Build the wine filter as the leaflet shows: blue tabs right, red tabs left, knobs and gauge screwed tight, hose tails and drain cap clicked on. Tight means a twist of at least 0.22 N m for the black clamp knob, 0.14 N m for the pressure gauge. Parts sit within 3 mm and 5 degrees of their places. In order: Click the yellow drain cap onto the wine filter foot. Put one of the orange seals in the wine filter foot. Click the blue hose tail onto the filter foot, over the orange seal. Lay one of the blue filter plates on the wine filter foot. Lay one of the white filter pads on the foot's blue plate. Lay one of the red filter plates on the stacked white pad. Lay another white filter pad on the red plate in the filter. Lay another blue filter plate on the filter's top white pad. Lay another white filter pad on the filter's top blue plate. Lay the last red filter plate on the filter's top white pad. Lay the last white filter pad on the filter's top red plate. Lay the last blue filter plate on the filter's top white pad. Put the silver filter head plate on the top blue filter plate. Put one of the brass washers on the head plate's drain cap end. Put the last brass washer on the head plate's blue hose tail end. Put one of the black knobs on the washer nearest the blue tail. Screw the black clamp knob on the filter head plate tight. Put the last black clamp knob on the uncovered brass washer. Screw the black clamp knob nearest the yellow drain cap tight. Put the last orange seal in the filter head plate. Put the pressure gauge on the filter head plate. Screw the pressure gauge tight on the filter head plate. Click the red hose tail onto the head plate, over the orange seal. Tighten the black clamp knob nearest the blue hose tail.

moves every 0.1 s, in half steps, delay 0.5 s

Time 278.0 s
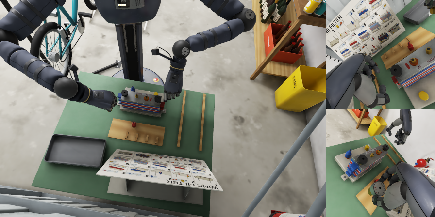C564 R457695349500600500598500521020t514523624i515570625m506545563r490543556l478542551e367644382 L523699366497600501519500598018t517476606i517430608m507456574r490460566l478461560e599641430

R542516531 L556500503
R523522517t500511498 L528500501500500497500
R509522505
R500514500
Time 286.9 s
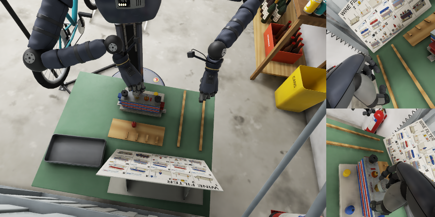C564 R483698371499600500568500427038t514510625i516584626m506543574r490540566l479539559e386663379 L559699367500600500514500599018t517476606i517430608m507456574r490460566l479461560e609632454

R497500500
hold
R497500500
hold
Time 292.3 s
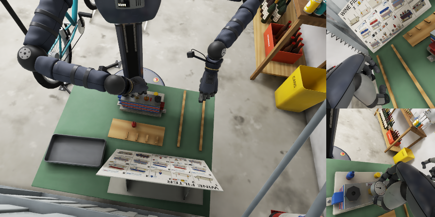C564 R484700367500600500577500564017t515525624i516570625m506543569r490540561l479540555e391649371 L559699367500600500514500599018t517476606i517430608m507456574r490460566l479461560e609632454

R497502500500592500500m500501498r499501499
R500502500500596500500
R500502500500598500500
R498502499500592500500t504526492m500501499r500502499l500501499
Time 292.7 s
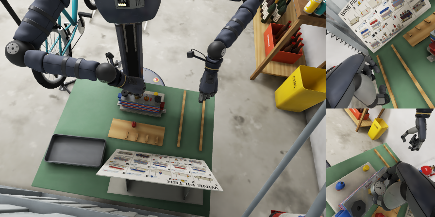C564 R484700367499600500600501505017t515525624i516570625m506543566r490541558l479540553e381649375 L559699367500600500514500599018t517476606i517430608m507456574r490460566l479461560e609632454

R501502498499582502500
R501502498499570502500
R501500498499562502500
R500502497502558501500
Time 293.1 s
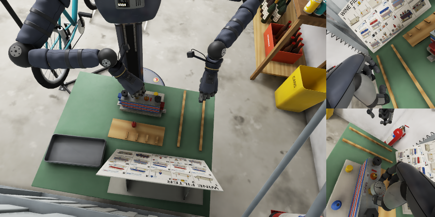C564 R484700368500600500581500441018t515525624i516570625m506544563r490542557l478541551e385659378 L559699367500600500514500599018t517476606i517430608m507456574r490460566l479461560e609632454

R500502497502550501500e554520501
R498500499499542502500t510527491
R498500499499530502500
R498502499502518501500
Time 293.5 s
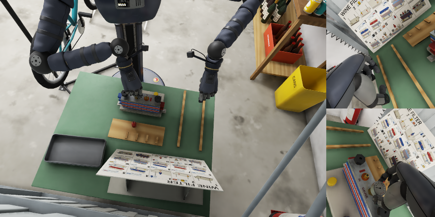C564 R484700368501600500541499409018t513524624i517570625m506545562r490543556l478542551e395666378 L559699367500600500514500599018t517476606i517430608m507456574r490460566l479461560e609632454

Rt514528491
hold
hold
Rt511520495i500482495
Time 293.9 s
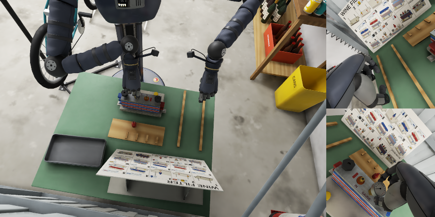C564 R485700367501600500502500400018t510524624i517569625m506545562r490543556l478542550e407672379 L559699367500600500514500599018t517476606i517430608m507456574r490460566l479461560e609632454

Rt504506499i500495499
Rt500499500i500501500
R499500502500502500500t500498500i500502500
Rt500497500i500503500
R502500501t501496500i500504500m500500501
Rt504493500i499508500m500499505r500500503l500499501
Rt505495500i498506500m500499506r500498506l501498505
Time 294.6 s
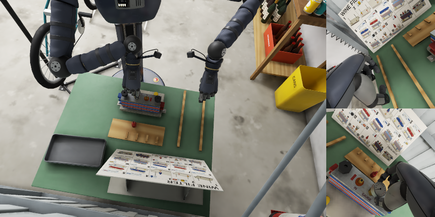C564 R485700367500600500498500400020t508523624i518569625m506545562r490543556l478542550e408672379 L559699367500600500514500599018t517476606i517430608m507456574r490460566l479461560e609632454

Ri498503500m500500506r500496505l501497505
Rt502499500m500500506r500498505l501498505
R500498500t502500501i499500500m500499505r500501503l500500503
R500490500m500499504r500501503l500500503
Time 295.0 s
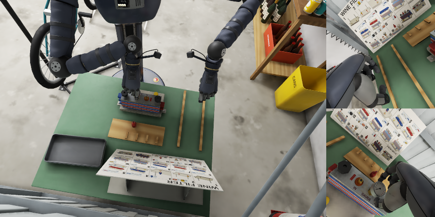C564 R485700367500600500497500400026t509519624i518574625m506545563r490543556l478542550e408673379 L559699367500600500514500599018t517476606i517430608m507456574r490460566l479461560e609632454

R500478497500498500500r500500502
R498464490500492500500
R497456479500484500500r500499501l501500501
R496460468500476500500
